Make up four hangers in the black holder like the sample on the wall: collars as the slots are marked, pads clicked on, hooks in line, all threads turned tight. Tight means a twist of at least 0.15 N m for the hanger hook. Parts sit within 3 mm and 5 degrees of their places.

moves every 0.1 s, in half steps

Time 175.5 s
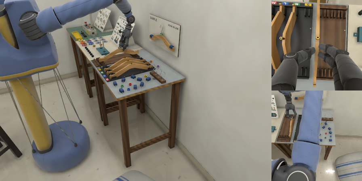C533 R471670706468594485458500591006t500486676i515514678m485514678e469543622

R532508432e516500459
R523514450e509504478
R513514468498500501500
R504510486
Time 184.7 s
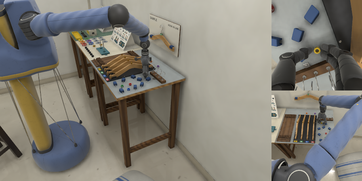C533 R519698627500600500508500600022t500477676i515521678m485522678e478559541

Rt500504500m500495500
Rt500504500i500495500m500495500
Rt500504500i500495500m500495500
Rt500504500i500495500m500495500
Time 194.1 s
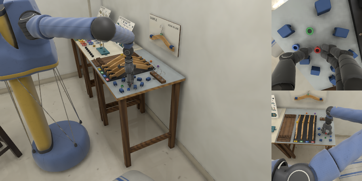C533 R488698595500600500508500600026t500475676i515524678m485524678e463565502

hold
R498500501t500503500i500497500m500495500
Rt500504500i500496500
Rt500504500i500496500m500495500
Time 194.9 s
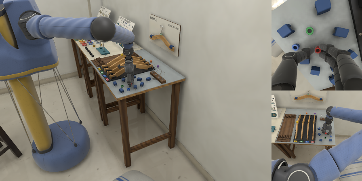C533 R488698595500600500508500600013t500482677i515517678m485517678e463566501

Rt500501500i500501500m500499500
Rt500505498i500496499m500495498
Rt500511495i500492497m500491496
R496498501t500515493i500488495m500488495
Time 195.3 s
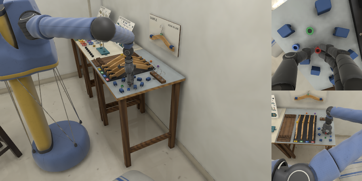C533 R488698595500600500508500600010t500484676i515516678m485516678e463566501

R496484501t500514494
R497470503m500488496
R499462515
R499462530
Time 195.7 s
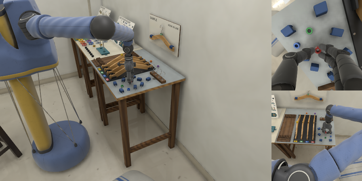C533 R488693597500600500508500600009t500484675i515515677m485516678e462564501

R499456547
R499448561e520470548
R501442571e523466556
R499438578e523464564
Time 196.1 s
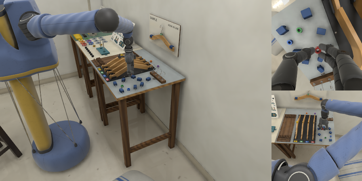C533 R489682610500600500508500600009t500484675i515515677m485516678e467558511

R499438580
R501440580
R501440580
R499440578
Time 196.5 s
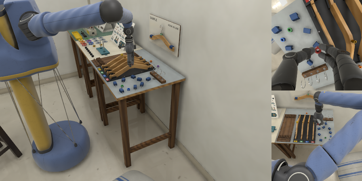C533 R489670627500600500508500600009t500484675i515515677m485516678e471550525

R499444574e511458566
R499452566e505440570
R499466553e502452556
R499480540
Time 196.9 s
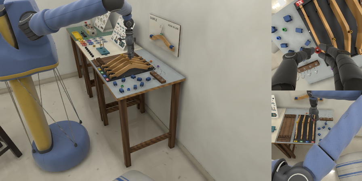C533 R490661640500600500508500600009t500484675i515515677m485516678e473539539

R498492520
hold
hold
hold
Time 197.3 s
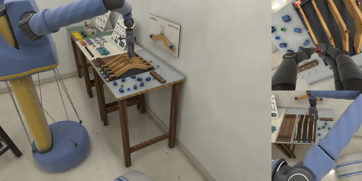C533 R490661642500600500508500600009t500484675i515515677m485516678e473539541

R498516501503500495500
R502536499504500492500
R501542497503500495500
R500534500
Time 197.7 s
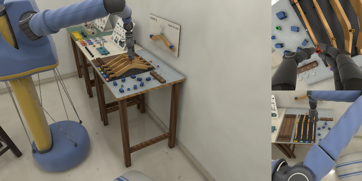C533 R491668641503600502508498600009t500484675i515515677m485516678e474543540

R496526501
R496518501
R496514501501500497500e502508499
R496512501
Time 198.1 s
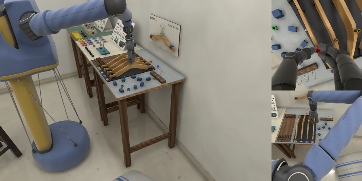C533 R491673641504600502508498600009t500484675i515515677m485516678e475545541

R496512501
R497512499
R498506501
hold
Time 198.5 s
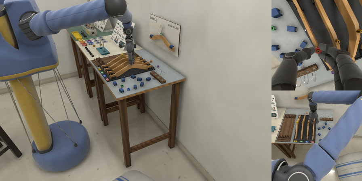C533 R491675641504600502508497600009t500484675i515515677m485516678e475547541

hold
hold
Rt500507498i500495499m500494498
Rt500501500i500499500m500499500
Rt500499500i500501500m500501500
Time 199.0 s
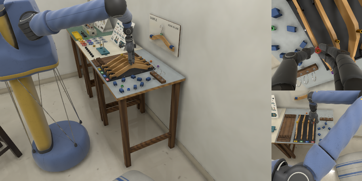C533 R491675641504600502508497600011t500483676i515516678m485517678e475547541

Rt500498500i500503500m500503500
Rt500497499i500504499m500504499
Rt500494500i500506500m500506500
Rm500505500
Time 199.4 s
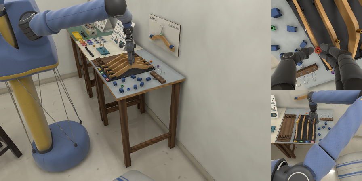C533 R491675641504600502508497600021t500478676i515521677m485522678e475547541

hold
R498482501m500501500
R498456501t500499500
R490450484498504501500
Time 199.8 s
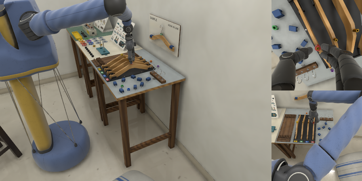C533 R491670641504600502508497600025t500476676i515523677m485524678e475545540

R478468454499514503500
R470498428499522503500e482506432
R464522413499526503500e480520420
R463536407499528503500e478532415
